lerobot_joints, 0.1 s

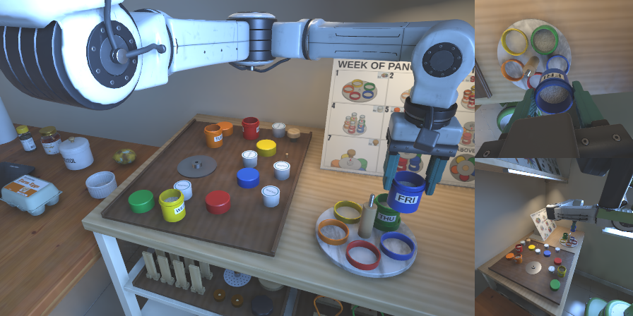R joints 7 79 88 97 -80 -94 -107, 583 -397 169, 0 0 -100, 6 -100 0, 56. Torso joints 506. Base. Camera 51 -287 531, 79 30 -54, 33 -94 -5
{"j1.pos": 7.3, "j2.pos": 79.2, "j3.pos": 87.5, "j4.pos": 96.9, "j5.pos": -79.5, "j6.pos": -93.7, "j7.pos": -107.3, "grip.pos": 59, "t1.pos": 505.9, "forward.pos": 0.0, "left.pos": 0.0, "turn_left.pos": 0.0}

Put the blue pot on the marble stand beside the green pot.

{"j1.pos": 9.0, "j2.pos": 77.3, "j3.pos": 89.4, "j4.pos": 94.8, "j5.pos": -77.5, "j6.pos": -91.8, "j7.pos": -107.5, "grip.pos": 53, "t1.pos": 507.0, "forward.pos": 0.2, "left.pos": 0.0, "turn_left.pos": 0.0}
